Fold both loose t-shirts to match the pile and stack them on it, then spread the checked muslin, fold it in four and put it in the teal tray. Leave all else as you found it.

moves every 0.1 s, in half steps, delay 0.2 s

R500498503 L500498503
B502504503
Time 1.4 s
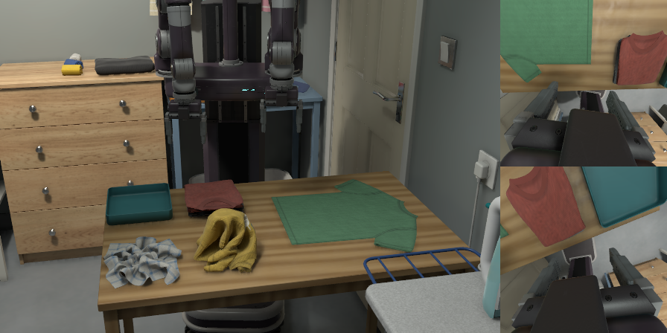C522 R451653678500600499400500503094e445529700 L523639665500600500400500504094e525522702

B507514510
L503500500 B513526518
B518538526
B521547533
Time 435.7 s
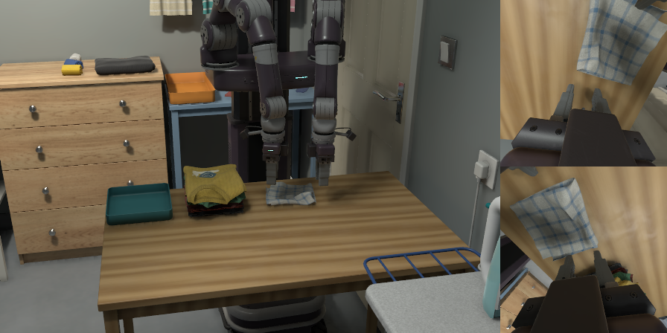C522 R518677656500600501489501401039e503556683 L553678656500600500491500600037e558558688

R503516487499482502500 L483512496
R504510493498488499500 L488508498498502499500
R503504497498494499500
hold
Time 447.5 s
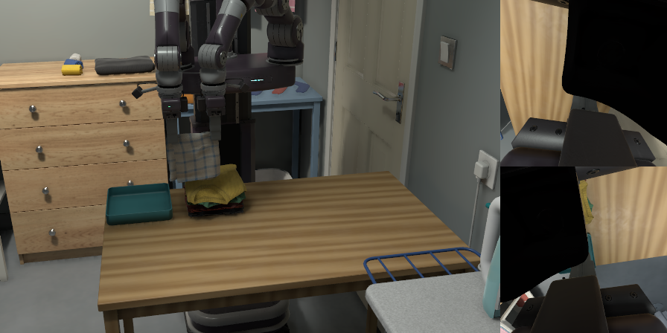C522 R443635632500600501518501402003e438528681 L472635639501600501482500598004e496539690

B499455498
B500464498
B500474499
B500484499
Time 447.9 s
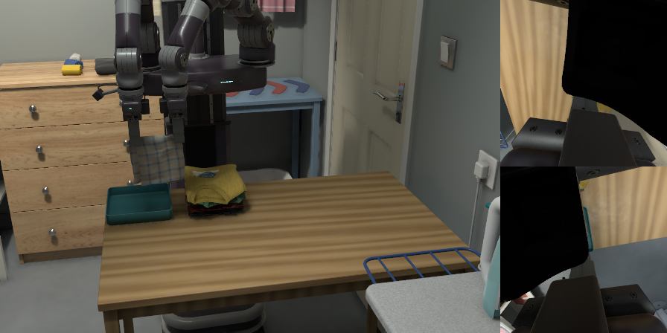C522 R419635628500600501518501402003e415528677 L447635634501600500483500599004e473539685

hold
hold
B500500500
hold
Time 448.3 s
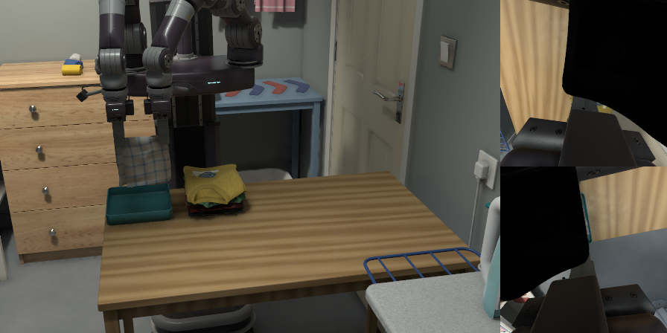C522 R411635627500600501517501402003e407528676 L439635633501600500483500599004e466538684

hold
hold
hold
hold
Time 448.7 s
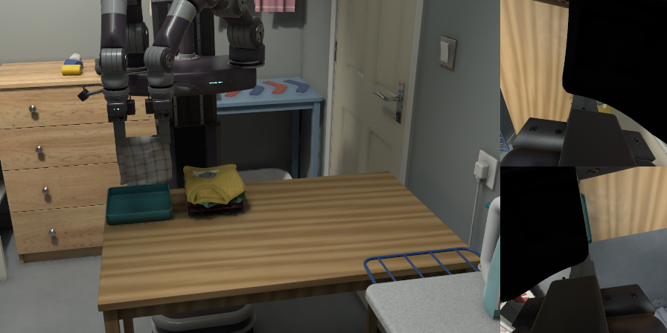C522 R411635627500600501517501401003e407528675 L440635633501600500483500599004e465539684

hold
hold
hold
R500500497498500499500 L500500497499500502500
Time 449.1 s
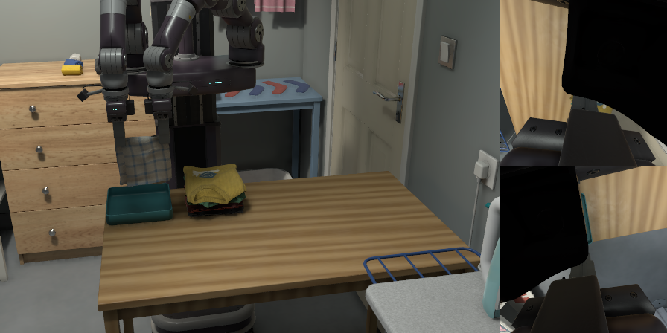C522 R411635627500600501517501402003e407528676 L440635633501600500483500599004e465539684

R501502493497500500500 L501502493496498502500
R502504488497498500500 L501504490495498503500
R500504484496498499500 L500506484495498503500
R498508480 L498508480495498503500
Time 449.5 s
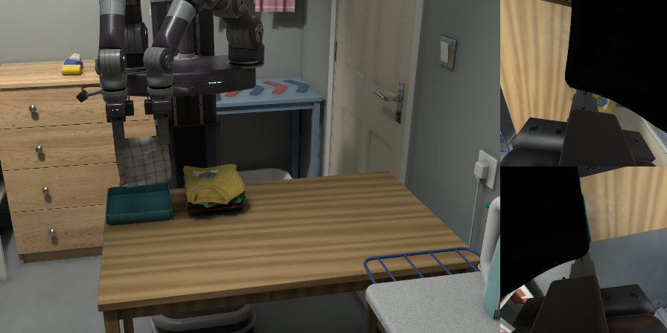C522 R411636626500600500517500401003e407529675 L439636632500600499483501599004e465539683

R497512479494498500500 L498510477495498503500
R498514475 L498514475493498502500
R496516473494498500500 L498516475492498504500
R496518473494498500500 L496518473492498504500
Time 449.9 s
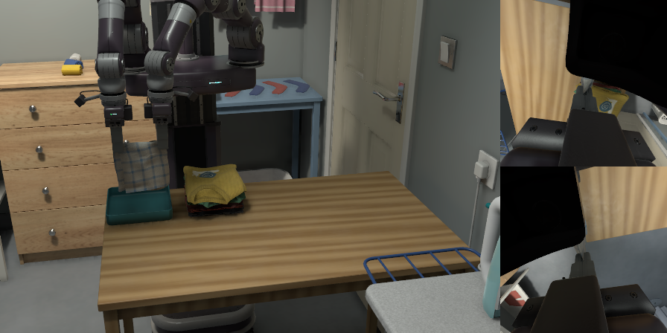C522 R410638621500600497519497402003e407531672 L439638627497600495481504598004e466542682

R496520473494498500500 L498520475492500504500
R497522476494500500500 L498524477492500504500
R497526479493500499500 L497526479492498504500
R497532482 L497532482492498504500
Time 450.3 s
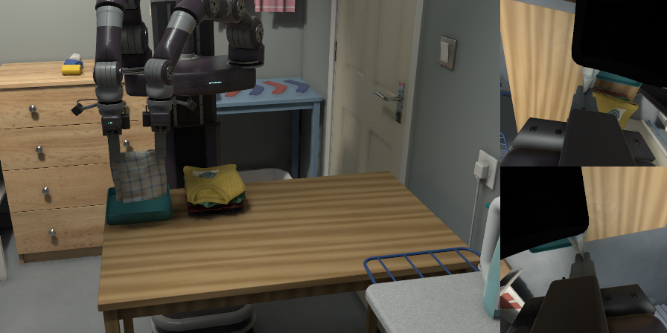C522 R409643615500600494520494402003e406536668 L438643621495599490480509598004e465547679

R497538485494500500500 L497538485492500504500
R497542485494500500500 L497542485492500504500
R497542487494500500500 L499542486493500502500
R498534490 L499534492496500502500
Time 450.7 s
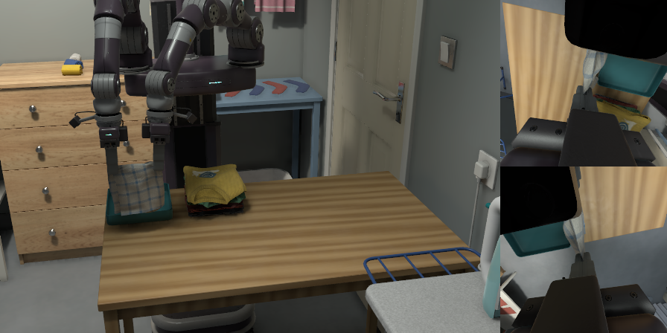C522 R408650610500600490520490402003e406543664 L437650616493599485479514597004e465553677

R500524497 L500526500
R497514513 L500516513
R497508526502498501500 L497508526503500500500
R493504539504500501500 L493506539507500498500
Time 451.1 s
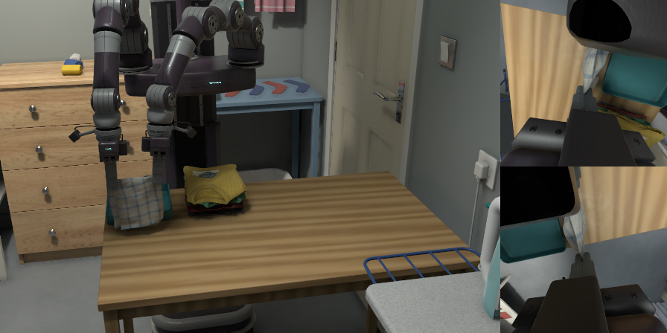C522 R408659607500599488520488403003e405549660 L436659613492598482479516596004e464560675

R493504546506500500500 L493506546508500496500
R493506546506500500500 L491506545511500496500
R492508543507500501500 L492506540511500496500
R493510539507500501500 L495510540508500496500
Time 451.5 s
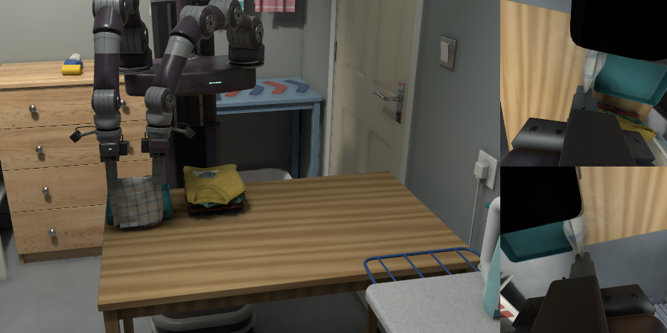C522 R406661615500600491520491403003e404548662 L434661621493599486479512597004e462559676

R493510539 L495512540507500498500
R493510539504500501500 L493512539507500498500
R495512540506500500500 L493512539505500497500
R495514537504500501500 L495514537505500497500
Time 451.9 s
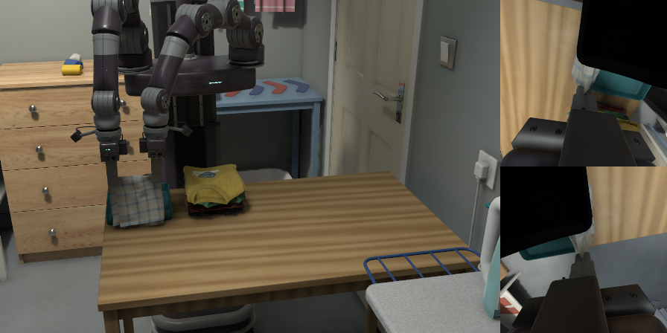C522 R404663623500600495520495402003e403547664 L433663629496600493480506598004e460559678

R494514535504500501500 L493514536505500497500
R495518537 L495516537504500498500
R495520537 L496518536504502498500
R494518535 L494520535
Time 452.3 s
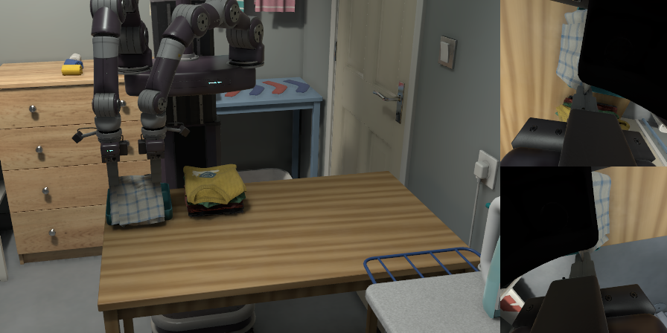C522 R402667631500600498520499402003e403547665 L431667637499600497479503598004e457559680

R494520535503500500500 L494522535503500500500
R496522533 L494522535
R496522533 L496522533
R496522533 L496522530
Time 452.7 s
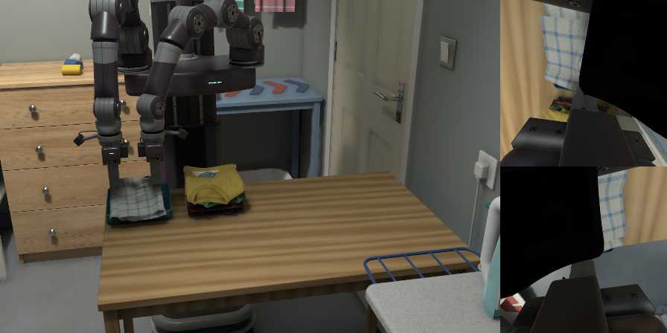C522 R401672639500600500520500402003e401549665 L429672644500600499480501598004e454561682

R496524530 L496524530
R495522527 L497524529
R497522526 L495522525
R498522524 L496522523
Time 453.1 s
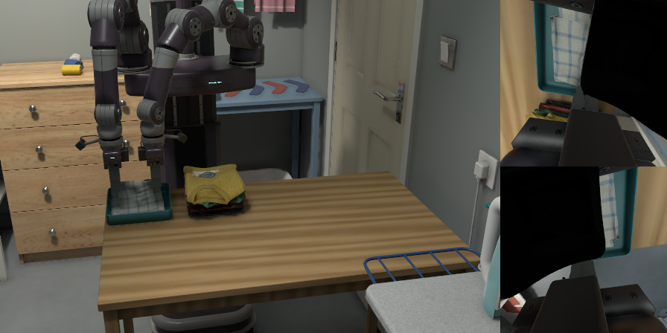C522 R400677645500600500520500402003e400553665 L428677651500600500480500598004e452563684

R498518522 L498520522
R497516519 L499518520
R499516517 L499516517
R498514514 L498512514
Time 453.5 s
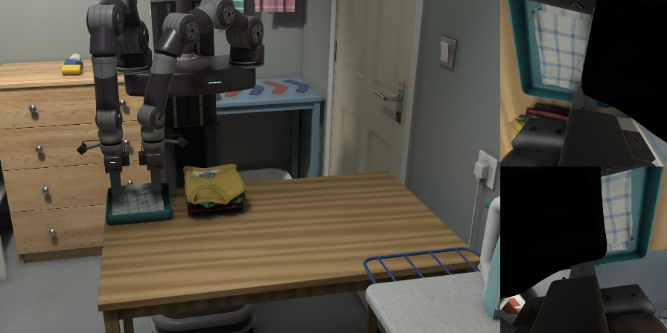C522 R399683650500600500520500402003e399557665 L427683656500600500480500598004e450566685

R500512513e497514510 L498510512e496504499
R499508510 L498510512
R499506510 L501508511
R501506508 L500504506
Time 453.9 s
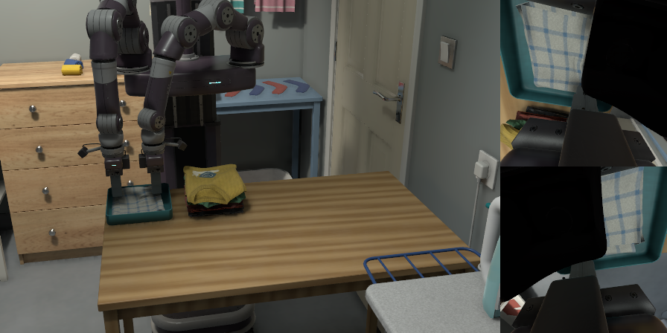C522 R398686653500600500520500402003e399560666 L426686659499600500480500598004e448568685

R500504506 L500504506
hold
hold
hold
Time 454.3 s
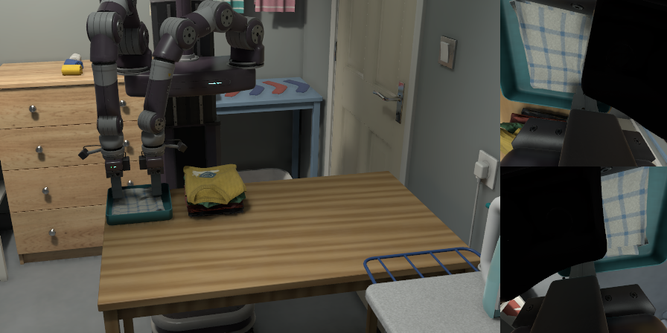C522 R398688654500600500520500402003e398562666 L426688660500600500480500598004e448569686

L502500501
R503500503
R502502504 L502500504
R500502506498498499516 L500502506500500500515
R499502510 L499502510
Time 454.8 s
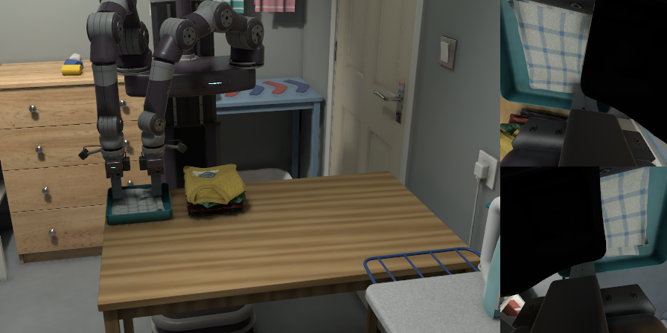C522 R398688655500600500520500402003e398562666 L426688660500600500480500598004e448569686

R498500512500500500511 L498500512500498500508
R498500514 L498500514
R500498516 L499500517
R498496514 L500496516
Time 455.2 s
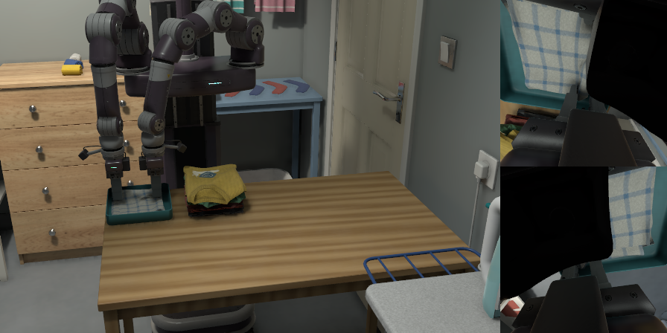C522 R397689656500600500520500402025e398562665 L426689662500600500479500598026e447570686

R498492512 L500492513
R501484508 L499484507
R502476507 L500476506
R500466506 L502466504
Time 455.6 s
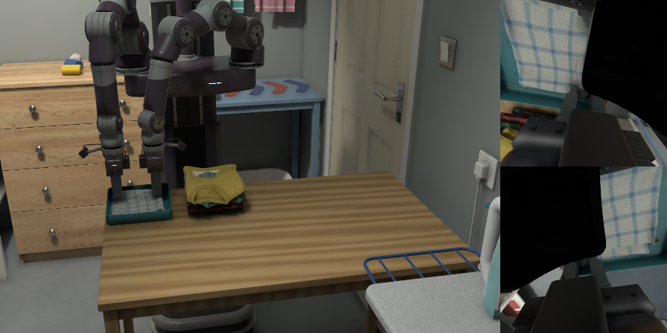C522 R397688659500600500520500402025e397562667 L425688665500600500479500598026e446569688

R499458504 L500456503
R499452507 L499452510
R500450513 L498450514
R499448510 L499448510
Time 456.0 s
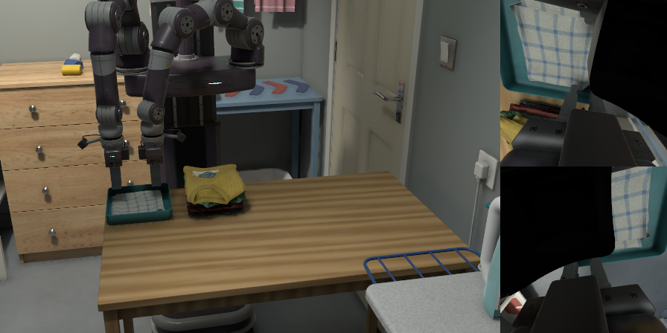C522 R397680659500600500520500402025e397555669 L425680665499600500479500598026e447562689

R500448506 L500446506
R502450501 L502450501
R502456501 L503456500
R503464500 L501466498
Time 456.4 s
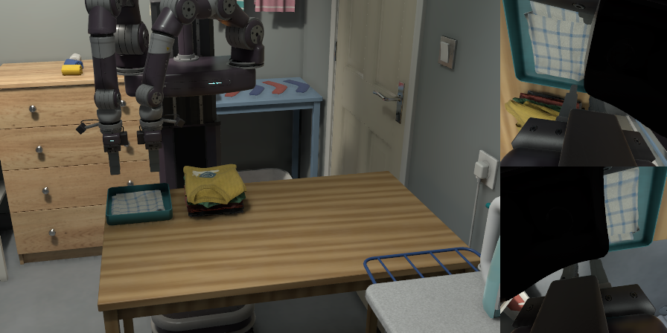C522 R396669661500600499520500402025e397544674 L425669667499600500479500598026e448552692

R502474501 L501476498
L502486501
R502496501
hold
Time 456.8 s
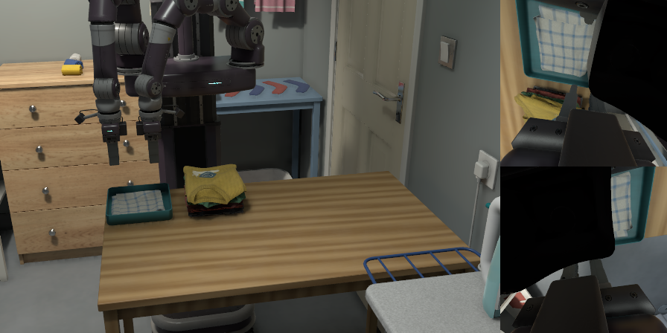C522 R396662661500600500520500402025e398537678 L425662666500600500479500598026e450546693

hold
R498492509500500500506 L504492511500500500506
R493484515500502500519 L507484519500498500519
R489476522500504500500 L510476529
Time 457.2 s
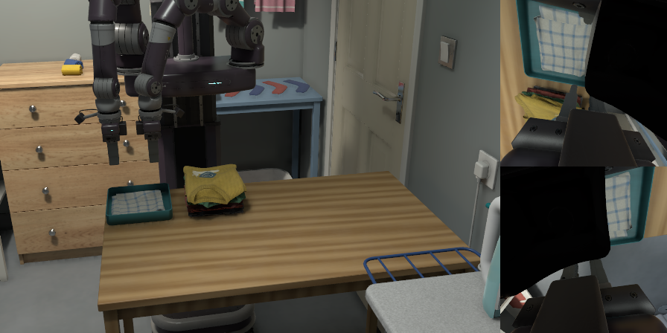C522 R396662661500600500520500402026e398537678 L425662667500600500479500598026e450545694

R487470528500504500513 L513470537498496499513
R484468531500504500500 L515468541
R481466531500506500514 L514466543501496498514
R483466530 L514466543
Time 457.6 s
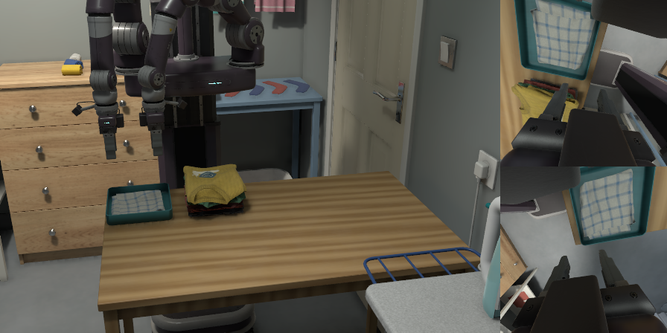C522 R393656665500600500518500402057e396532682 L427656673500600499477501597058e451539697

R483468530502504501512 L515466541500496500512
R483468530502506501500 L515468541500494500500
R484468528500504500507 L513470540503496500507
R489474522500502500500 L510476532503498500500
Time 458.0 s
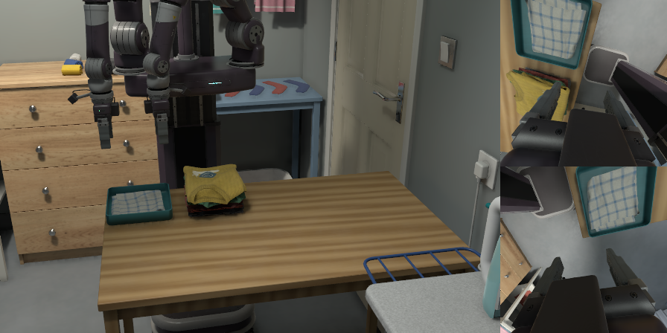C522 R389649672500600500514500401083e394526690 L430649682500600499474501597084e454531704

R491482516502502501500 L508482522500498500500
R496492507502502501500e492488488 L507490511e505492509
R500498503 Le502498501
hold
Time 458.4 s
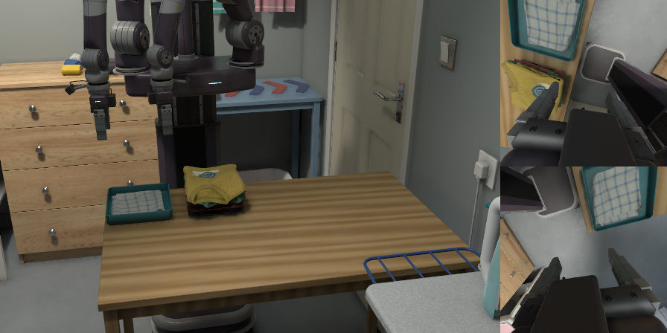C522 R386644676500600500512500401090e393521696 L432644688500600499472501596091e456526709

hold
R503498503
hold
hold
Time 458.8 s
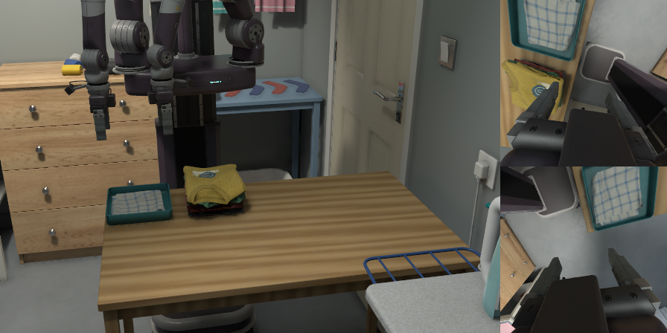C522 R386645676500600500512500401090e392520694 L432644688500600500472500596091e456525709

hold
hold
hold
hold
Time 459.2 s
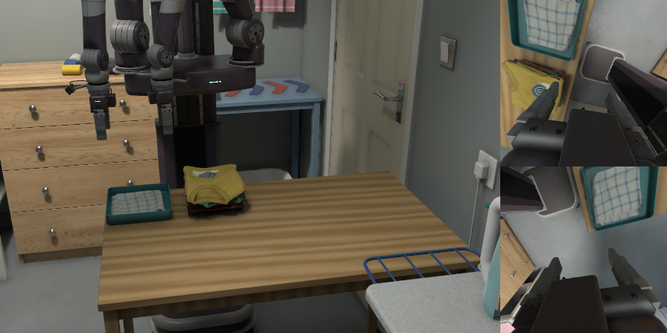C522 R386644676500600500512500401090e392520694 L432644688500600500472500596091e456525709

hold
hold
hold
hold
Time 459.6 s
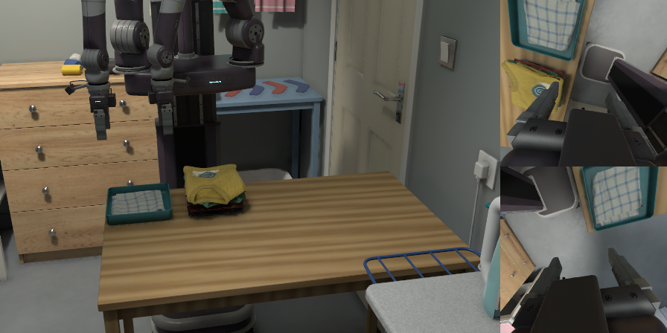C522 R386644676500600500512500401090e392520694 L432644688500600500472500596091e456525709

done
